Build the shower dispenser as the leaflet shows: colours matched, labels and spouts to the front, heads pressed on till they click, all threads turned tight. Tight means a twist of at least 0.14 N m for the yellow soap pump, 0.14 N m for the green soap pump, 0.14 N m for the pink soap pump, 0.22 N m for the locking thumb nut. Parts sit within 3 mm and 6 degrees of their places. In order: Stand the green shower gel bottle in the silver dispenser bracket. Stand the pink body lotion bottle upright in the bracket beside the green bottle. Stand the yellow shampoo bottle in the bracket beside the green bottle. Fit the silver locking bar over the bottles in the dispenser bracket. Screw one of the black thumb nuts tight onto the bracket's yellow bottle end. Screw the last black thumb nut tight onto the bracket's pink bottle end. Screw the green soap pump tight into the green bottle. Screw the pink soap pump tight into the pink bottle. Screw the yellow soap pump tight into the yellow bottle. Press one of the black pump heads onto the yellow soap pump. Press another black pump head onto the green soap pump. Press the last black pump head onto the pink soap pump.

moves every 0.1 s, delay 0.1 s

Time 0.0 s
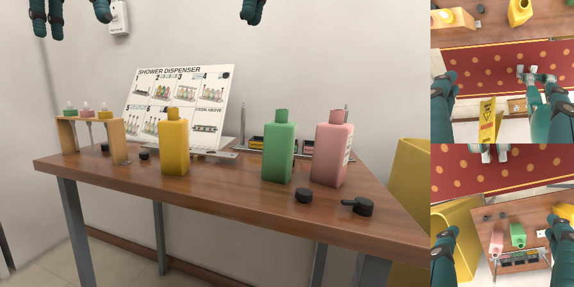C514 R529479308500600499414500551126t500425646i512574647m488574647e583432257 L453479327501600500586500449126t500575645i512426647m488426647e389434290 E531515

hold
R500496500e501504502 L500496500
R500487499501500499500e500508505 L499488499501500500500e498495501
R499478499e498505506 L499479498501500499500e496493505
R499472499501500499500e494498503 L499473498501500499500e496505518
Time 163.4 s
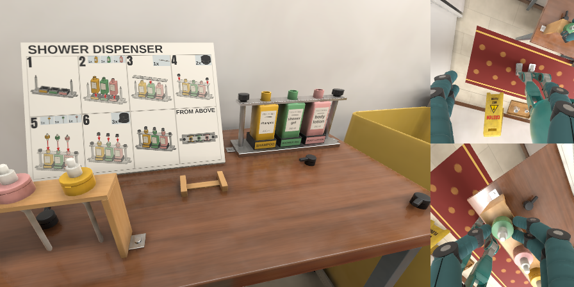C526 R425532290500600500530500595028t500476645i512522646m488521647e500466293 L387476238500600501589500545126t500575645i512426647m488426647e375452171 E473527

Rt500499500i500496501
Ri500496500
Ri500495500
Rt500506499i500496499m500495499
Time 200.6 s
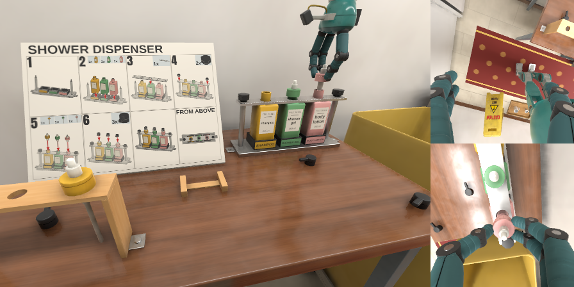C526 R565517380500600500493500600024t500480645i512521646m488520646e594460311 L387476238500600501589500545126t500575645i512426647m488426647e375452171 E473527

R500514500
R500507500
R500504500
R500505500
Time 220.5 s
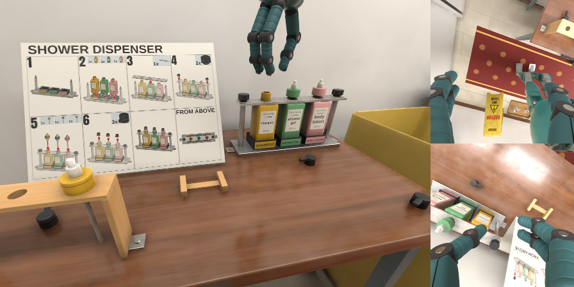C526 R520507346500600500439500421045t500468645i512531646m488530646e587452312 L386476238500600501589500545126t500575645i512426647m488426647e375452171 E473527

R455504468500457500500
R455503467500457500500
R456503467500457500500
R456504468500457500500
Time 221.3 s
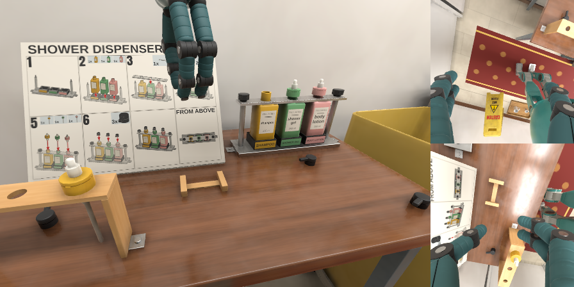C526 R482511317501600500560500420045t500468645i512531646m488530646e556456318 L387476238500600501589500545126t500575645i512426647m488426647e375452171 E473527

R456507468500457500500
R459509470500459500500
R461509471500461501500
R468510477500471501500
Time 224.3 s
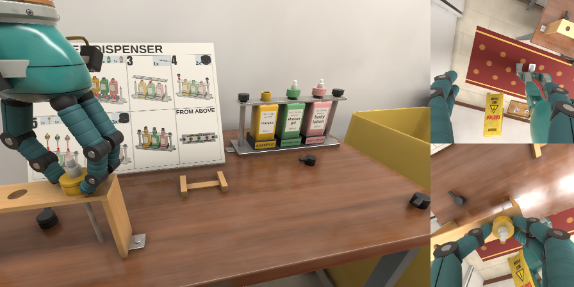C526 R457532296499600500599501487028t500477645i512523646m488523646e531468313 L387476238500600501589500545126t500575645i512426647m488426647e375452171 E473527

Rt500501500i500499500m500501500
Rt500506498i500496499m500496499
Rt500511495i500492497m500492497
Rt500515494i500488496m500488496
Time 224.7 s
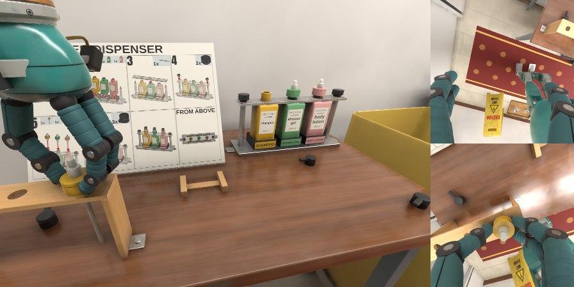C526 R457532296499600500599501487025t500479645i512522646m488522646e531468313 L387476238500600501589500545126t500575645i512426647m488426647e375452171 E473527

R500498500
R500490500
R500479500
R500467500
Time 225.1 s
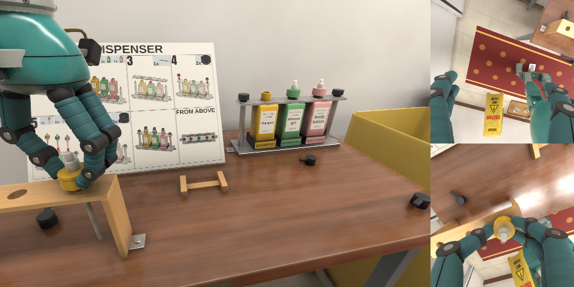C526 R457527296499600500599501487024t500480645i512521646m488521646e531466313 L387476238500600501589499545126t500575645i512426647m488426647e375452171 E473527

R500458500
R500450500
R503450502499498500500
R514462514500489499500
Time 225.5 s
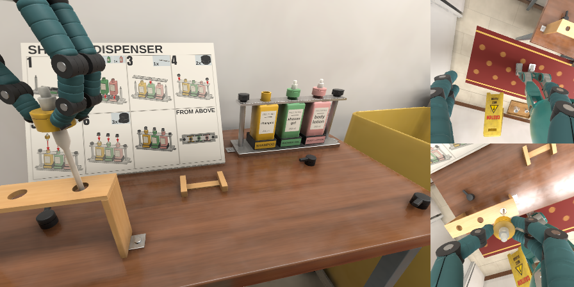C526 R457507297499600500599501489024t500480645i512521646m488521646e531455313 L386476238500600501589500545126t500575645i512426647m488426647e375452171 E473527

R526477527500479499500
R535486536500472500500
R539488541500468500500
R540489542500466500500
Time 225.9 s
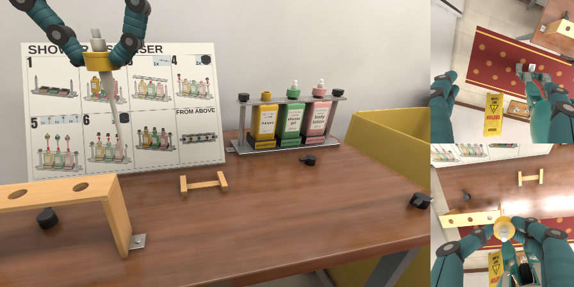C526 R471499312499600499596501527024t500480645i512521646m488521646e545453316 L387476238500600501589499545126t500575645i512426647m488426647e375452171 E473527

R540490542500465499500
R540490542501465499500
R540491542501466499500
R540492542500466500500
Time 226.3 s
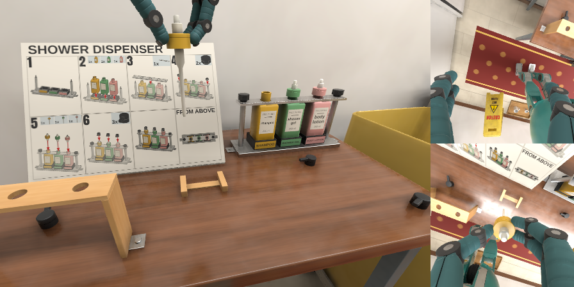C526 R488495330500600499570500571024t500480645i512521646m488521646e561452318 L387476238500600501589499545126t500575645i512426647m488426647e375452171 E473527

R540492542500465500500e527492497
R540493542501465500500e525488496
R539492542501465500500e520492496
R540494542501465499500
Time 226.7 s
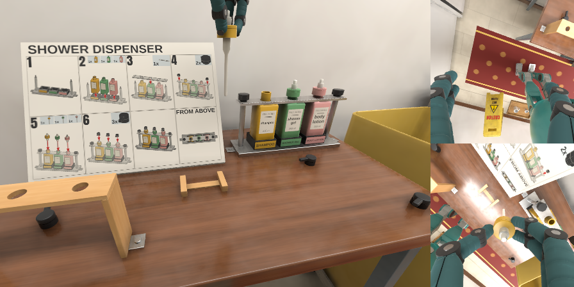C526 R506491348500600499526501596024t500480645i512521646m488521646e571449316 L387476238500600501589499545126t500575645i512426647m488426647e375452171 E473527

R540494543501465499500
R538497541501466500500
R535499537501468500500
R529502530501475499500
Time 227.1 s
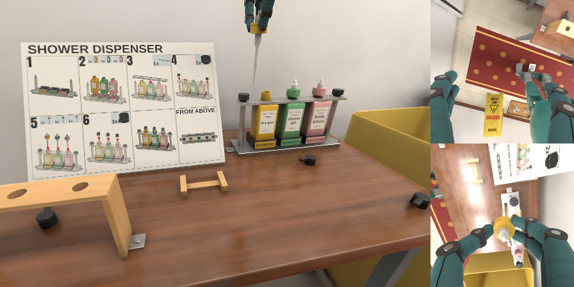C526 R522490366500600499477500597024t500480645i512521646m488521646e575449316 L387476238500600501589500545126t500575645i512426647m488426647e375451171 E473527

R520505522501484499500
R512506513501491500500
R506506506500497500500
hold
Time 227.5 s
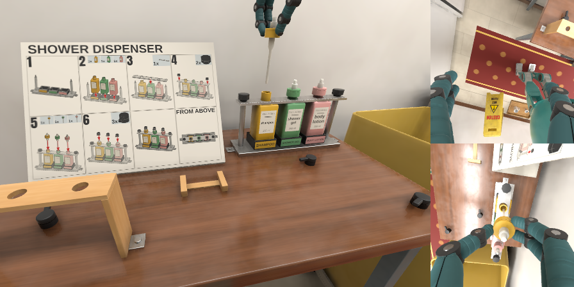C526 R529492373500600499462500593024t500480645i512521646m488521646e574450316 L387476238500600501589500545126t500575645i512426647m488426647e375452171 E473527

R500501501
hold
hold
R499506499501500500500
R499511498
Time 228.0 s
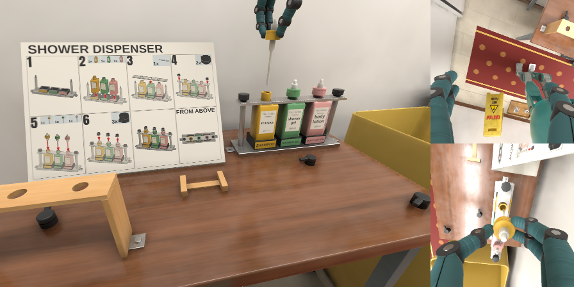C526 R529493373500600500462500593024t500480645i512521646m488521646e575451316 L387476238500600501589500545126t500575645i512426647m488426647e375451171 E473527

R500512498
R500511499
R500510500
R500511500
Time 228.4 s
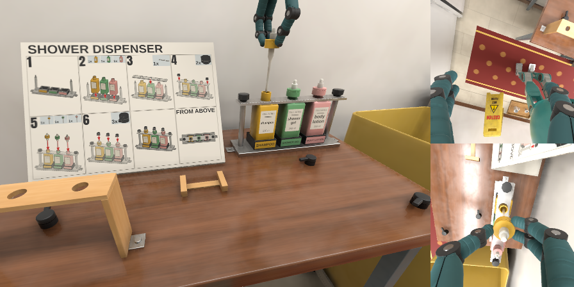C526 R529498372500600500462500593024t500480645i512521646m488521646e576453316 L387476238500600501589499545126t500575645i512426647m488426647e375452171 E473527

R500513500
R500517501
R500522501
R501526501
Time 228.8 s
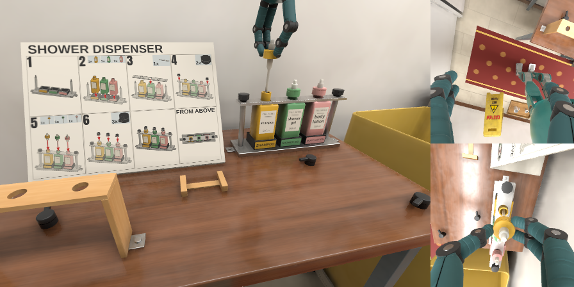C526 R529504373500600500462500593024t500480645i512521646m488521646e577457316 L387476238500600501589499545126t500575645i512426647m488426647e375451171 E473527

R501523501
R500519500
R499514500
R500510500
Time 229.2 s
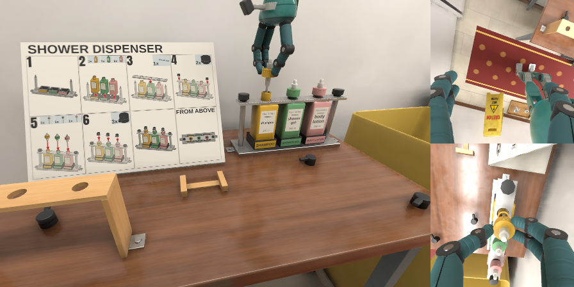C526 R529514373500600500462500593024t500480645i512521646m488521646e578460316 L387476238500600501589500545126t500575645i512426647m488426647e375451171 E473527

hold
hold
R500500500
hold
R500502500
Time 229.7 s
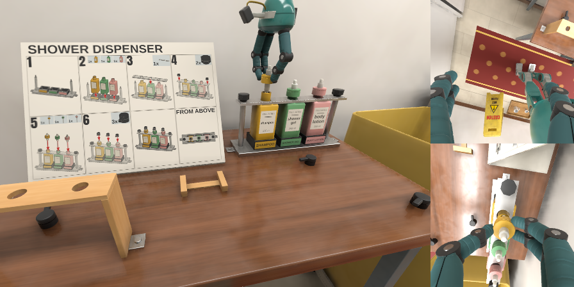C526 R529515373500600500462500593024t500480645i512521646m488521646e578461316 L387476238500600501589500545126t500575645i512426647m488426647e375451171 E473527

R500509500
R500516500
R500514500499500500500
R499507500
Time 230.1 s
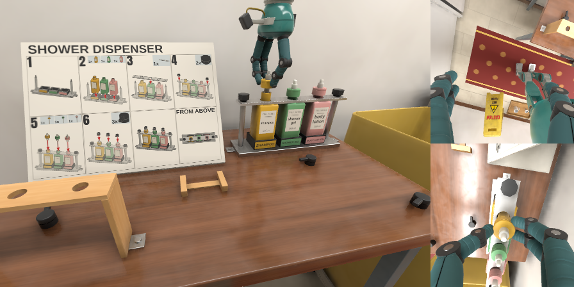C526 R529520373500600500462500593024t500480645i512521646m488521646e578463316 L387476238500600501589500545126t500575645i512426647m488426647e375452171 E473527

R500504500
R500505500
R500505500
R500504500
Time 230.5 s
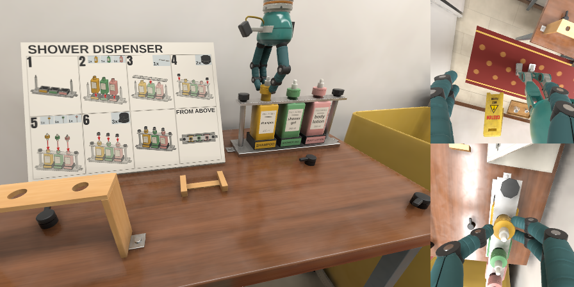C526 R529522373500600499462501593024t500480645i512521646m488521646e578464316 L387476238500600501589500545126t500575645i512426647m488426647e375452171 E473527

R500502500
hold
hold
R500501500500513500500
R500501500500528500500
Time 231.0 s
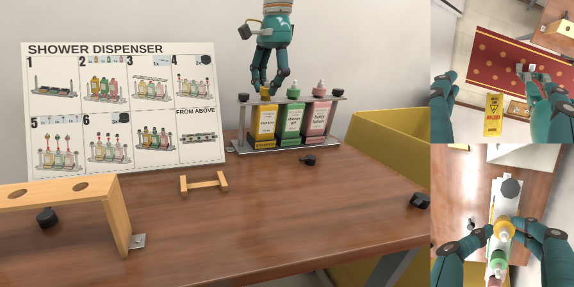C526 R529523373500600500464500593024t500480645i512521646m488521646e578464316 L387476238500600501589500545126t500575645i512426647m488426647e375452171 E473527

R499501500500542500500
R499501500500551500500
R499501500500555501500
R499501501500557501500
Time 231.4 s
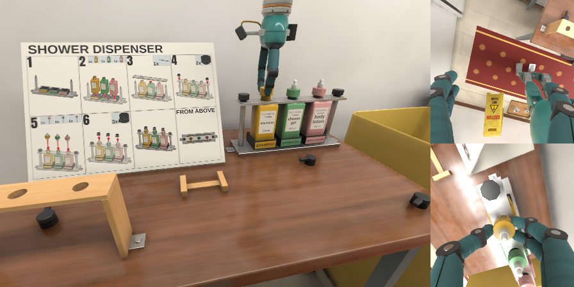C526 R528523373500600500529500596024t500480645i512521646m488521646e578465316 L387476238500600501589499545126t500575645i512426647m488426647e375452171 E473527

R499501501499557500500
R499501501499556500500
R499501501500556500500
R500501501500557501500e499497501
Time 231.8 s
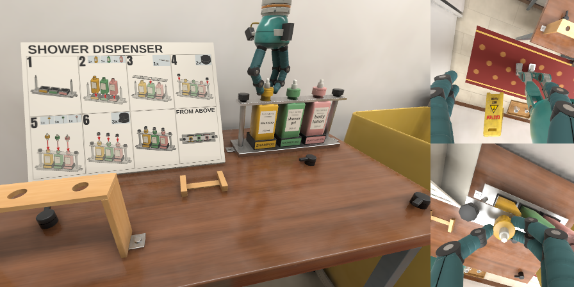C526 R528523373500600500591500542024t500480645i512521646m488521646e577465317 L386476238500600501589499545126t500575645i512426647m488426647e375452171 E473527

R500501501499557501500
R500501501499557500500
R500501501499556500500
R501501501500556500500
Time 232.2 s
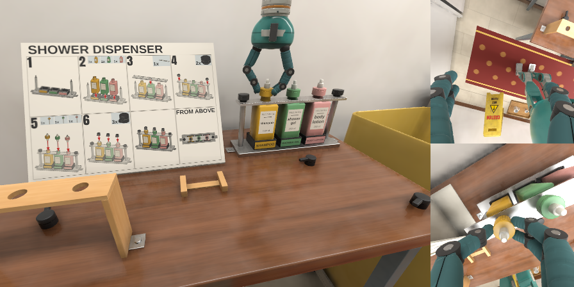C526 R528523374500600499592500460024t500480645i512521646m488521646e577464317 L387476238500600501589500545126t500575645i512426647m488426647e375452171 E473527

R501501501500556500500
R501501500500556500500
R501501500500557501500
R501501500500557501500
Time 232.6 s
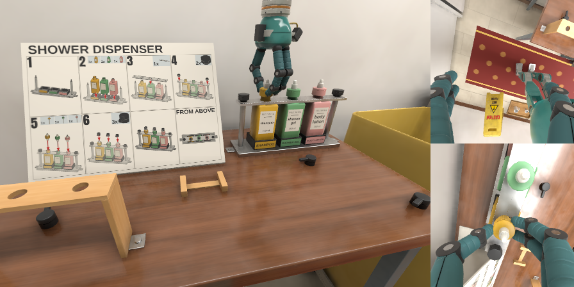C526 R529523374500600500531500405024t500480645i512521646m488521646e577464317 L387476238500600501589499545126t500575645i512426647m488426647e375452171 E473527

R501501500499556500500
R501501500499556500500
R501501499499557500500
R501501499500557501500
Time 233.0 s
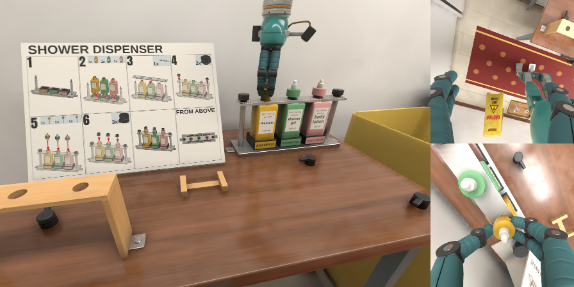C526 R529523374500600500450500414024t500480645i512521646m488521646e577464317 L386476238500600501589499545126t500575645i512426647m488426647e375452171 E473527

R501501499500556501500
R501501499499556500500
R500501499499557500500
R500501499500555500500t500513496i500488496m500488497
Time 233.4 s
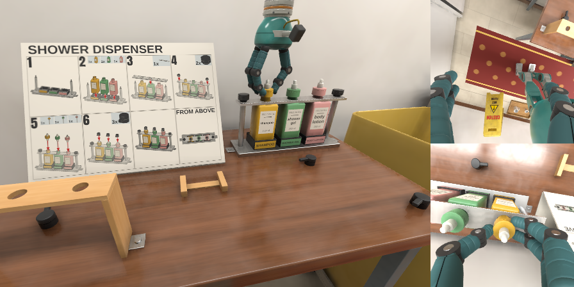C526 R529524373500600500402500480024t500480645i512521646m488521646e578464316 L387476238500600501589500545126t500575645i512426647m488426647e375452171 E473527

R500501499500548500500
R500501499500539500500e501496500
R500501499500523500500
R500500500
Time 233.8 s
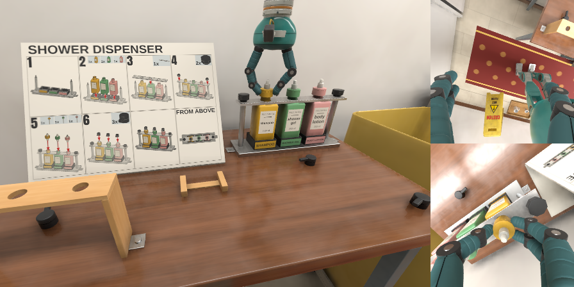C526 R529524373500600500410500544023t500480645i512520646m488521646e578463316 L386476238500600501589500545126t500575645i512426647m488426647e375452171 E473527

hold
hold
Rt500510497i500492498m500492498
R500501500500499501500t500503499i500497499m500497499
R500500500500496501500t500499500i500501500m500501500
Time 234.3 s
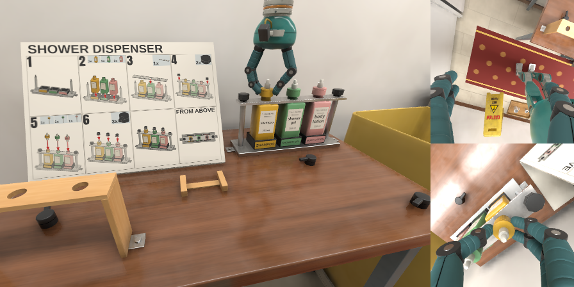C526 R529523373500600500411500546024t500479645i512520646m488521646e579463316 L387476238500600501589500545126t500575645i512426647m488426647e375451171 E473527

R500500500500492500500t500498500i500502500m500502500
R499500500500483500500t500497500i500503500m500503500
R499499501500473500500t500497500i500503500m500503500
R500498501500461500500t500497500m500503500
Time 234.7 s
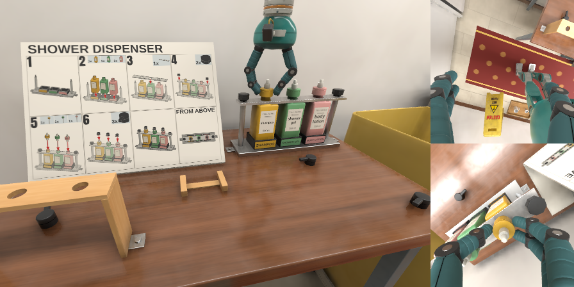C526 R529523373500600500404500528030t500477645i512523646m488524646e578463316 L387476238500600501589500545126t500575645i512426647m488426647e375451171 E473527

R500499501500451500500t500497500
R500500500501447499500i500501500
R500500500501446499500i500501500
R500500501500447500500t500499500
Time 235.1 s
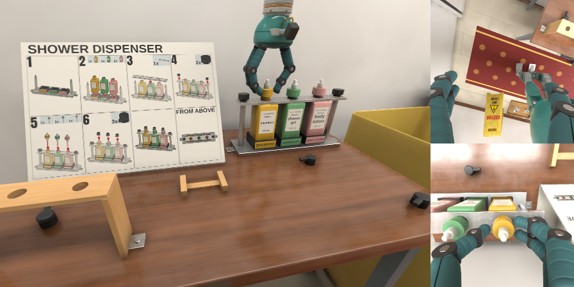C526 R529523373500600500410500457035t500473645i512525646m488526646e578463316 L387476238500600501589500545126t500575645i512426647m488426647e375451171 E473527

R499500501500446500500i500501500
R499500500501446500500
R500500500501446500500
R500500500500446499500
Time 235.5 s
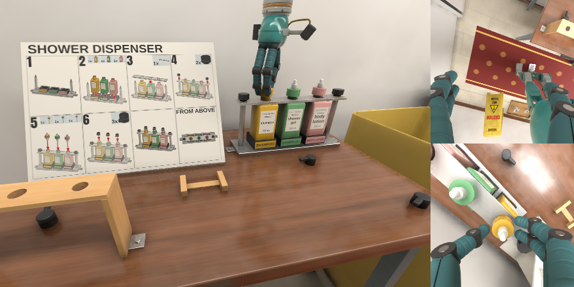C526 R529523373500600500469500405036t500473645i512526646m488526646e578464316 L386476238500600501589500545126t500575645i512426647m488426647e375451171 E473527

R499500500500447499500
R499500500501446500500
R499501500501446500500
R500501500500446500500
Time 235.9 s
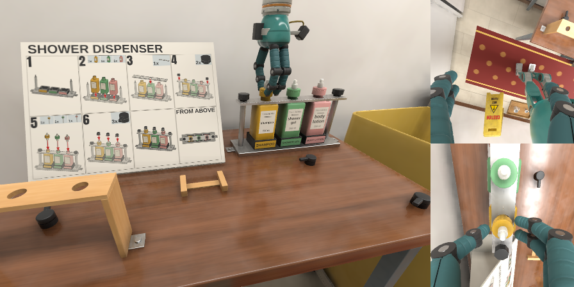C526 R528523373500600500547500412036t500473645i512526646m488526646e578464317 L386476238500600501589499545126t500575645i512426647m488426647e375451171 E473527

R500500499500446500500
R500500499500446500500
R500500500501447500500
R500500500501454500500
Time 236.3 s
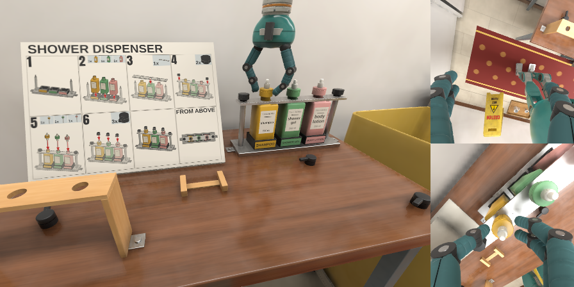C526 R528523373500600499596500472036t500473645i512526646m488526646e578464317 L387476238500600501589500545126t500575645i512426647m488426647e375451171 E473527

R500500500500463500500
R500500499500479499500
hold
R500500500500499500500
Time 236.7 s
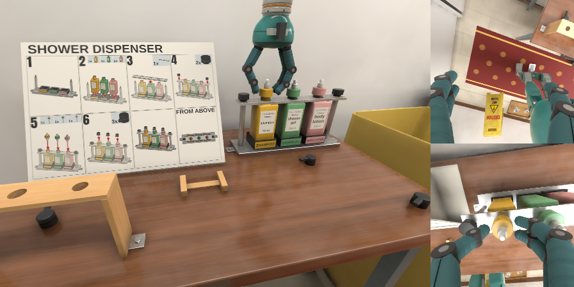C526 R528523373500600500599500516036t500473645i512526646m488526646e578464317 L387476238500600501589500545126t500575645i512426647m488426647e375451171 E473527

hold
hold
Rt500504500i500497500m500496500
Rt500505500i500496500m500495500
hold
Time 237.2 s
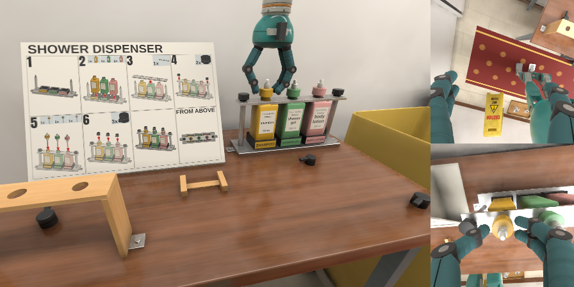C526 R528523373500600499599500517033t500474645i512525646m488525646e578464317 L387476238500600501589500545126t500575645i512426647m488426647e375451171 E473527

Rt500505500i500496500m500495500
Rt500500501i500496500m500495500
Rt500499500i500499500m500500501
Rt500505498i500498499m500497499
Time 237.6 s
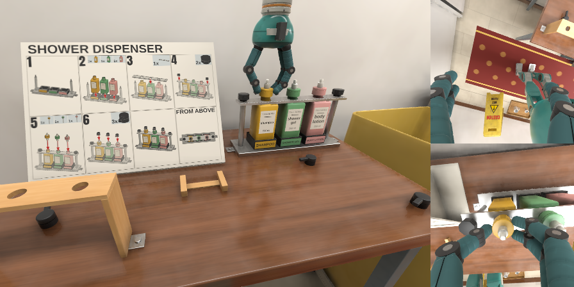C526 R528523373500600499599500517028t500476646i512522646m488521647e578464317 L387476238500600501589500545126t500575645i512426647m488426647e375451171 E473527

Rt500512496i500495499m500494498
R500500500500502500500t500515495i500492498m500491497
R500500500500513500500i500491498m500491497
R500500501500526500500i500489497m500489497
R500500501500540500500m500489496
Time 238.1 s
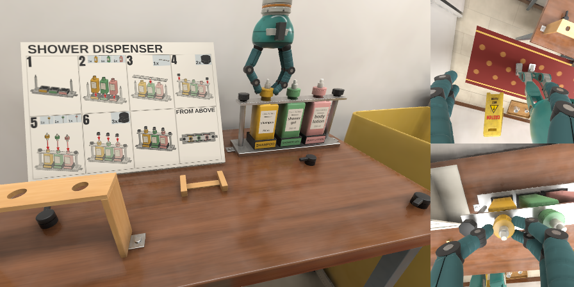C526 R528523373500600500600500503024t500479645i512521646m488520647e577464317 L387476238500600501589500545126t500575645i512426647m488426647e375451171 E473527

R500500500500550500500i500490497
R500500500500554500500
R500500501500555501500
R501500501500555501500
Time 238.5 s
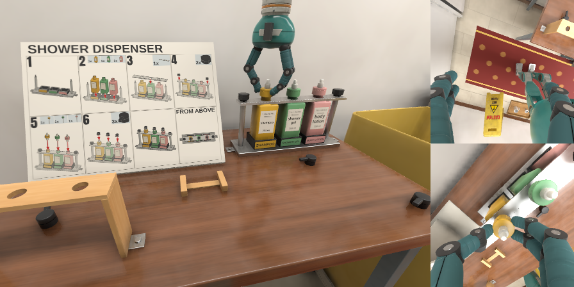C526 R528523373500600500576500435024t500479645i512521646m488520646e578464317 L387476238500600501589500545126t500575645i512426647m488426647e375451171 E473527

R501500500499555500500e500496500
R501500500499554500500
R501500500499555500500
R501500499500555500500
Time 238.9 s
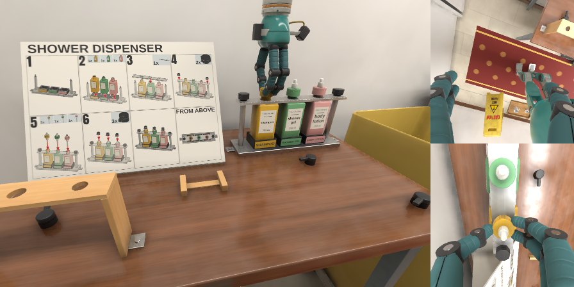C526 R529523374500600500505500400024t500479645i512521646m488520646e578463317 L386476238500600501589500545126t500575645i512426647m488426647e375451171 E473527

R500500499500555500500
R501500499499554501500
R500500499499555501500
R500500499499556500500
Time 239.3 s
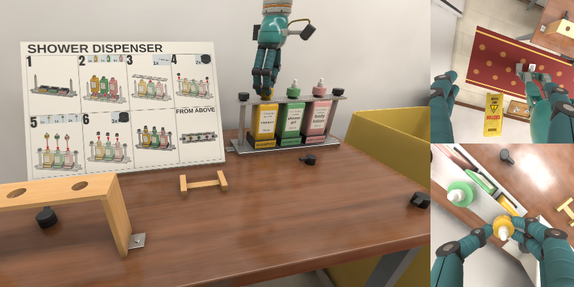C526 R529523373500600500430500429024t500479645i512521646m488520646e578463317 L386475238500600501589500545126t500575645i512426647m488426647e375451171 E473527

R500500499500555500500
R500500499500554500500
R500500499499553501500
R499500499499547501500
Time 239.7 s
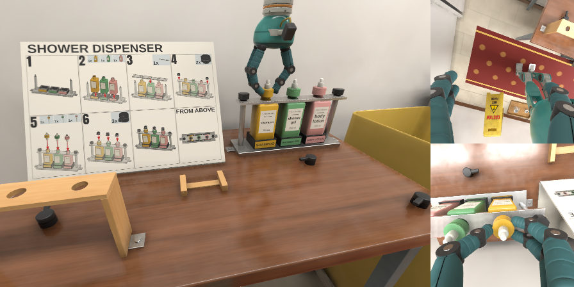C526 R529523373500600500400500502024t500479645i512521646m488520646e578463316 L387475238500600501589500545126t500575645i512426647m488426647e375451171 E473527

R499500499500538500500
R499500500500521500500
R499500500500507500500
hold
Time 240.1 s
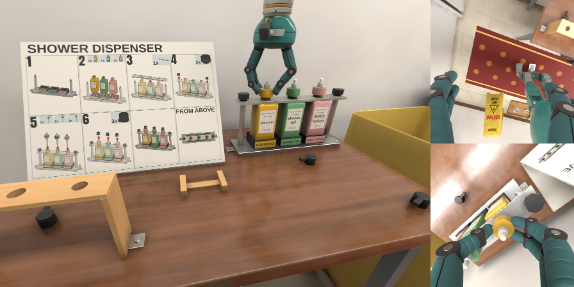C526 R529523373500600500411500546024t500479645i512521646m488520646e578463317 L386476238500600501589500545126t500575645i512426647m488426647e375451171 E473527

hold
Rt500510497i500493498m500493498
R500500500500499500500t500503499i500498499m500497499
R500500500500497500500t500499500i500501500m500501500
R500500500500493500500t500498500i500502500m500502500
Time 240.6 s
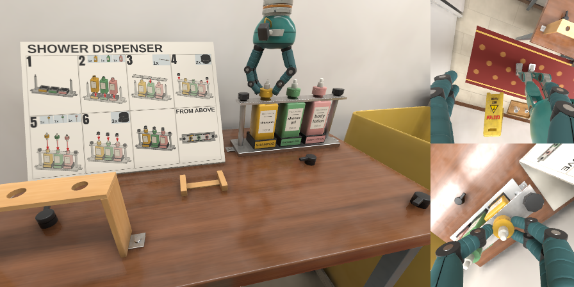C526 R529523373500600500411500545026t500478645i512521646m488520647e578463317 L387476238500600501589500545126t500575645i512426647m488426647e375451171 E473527

R500500500500483500500t500497500i500503500m500503500
R500500500500473500500t500497500i500504500m500504500
R500500500500461500500t500497500i500503500
R500500501501451500500
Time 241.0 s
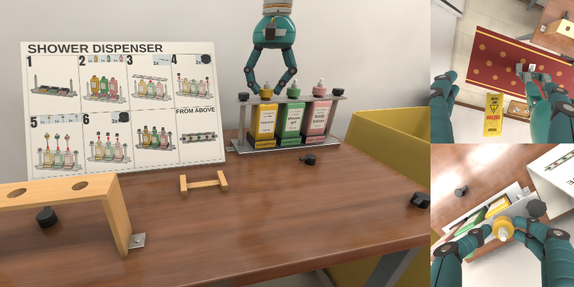C526 R529523373500600500401500515033t500475645i512525646m488524647e578463317 L387476238500600501589499545126t500575645i512426647m488426647e375451171 E473527

R500500501501447500500m500502500
R500500501500446500500t500499500
R500500500500446500500
R499500500501447500500
